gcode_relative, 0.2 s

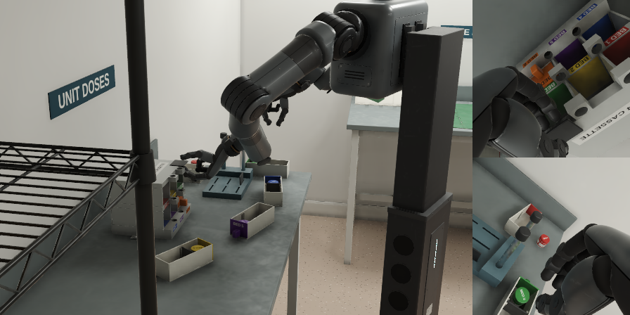R 480 -142 205, 7 5 -100, 90 42 8, 16, tips 17 30 123, 25 63 124, 6 63 124, -13 41 66. L 499 306 167, 92 40 1, -1 1 100, 23, tips 17 -27 124, 25 -66 124, 6 -66 125, -13 -40 67. Base. Camera -677 1633 771, 57 -76 -31, -80 -60 0

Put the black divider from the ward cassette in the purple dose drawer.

T1 G91 G1 X0.0 Y0.0 Z0.0 A0.0 B0.0 C0.0 S16.3
T2 G91 G1 X0.0 Y0.0 Z0.0 A0.0 B0.0 C0.0 S12.4
T2 M100 (thumb) 0.0 -3.9 0.0
T2 M100 (index) 0.1 2.1 0.0
T2 M100 (middle) 0.0 2.6 0.0
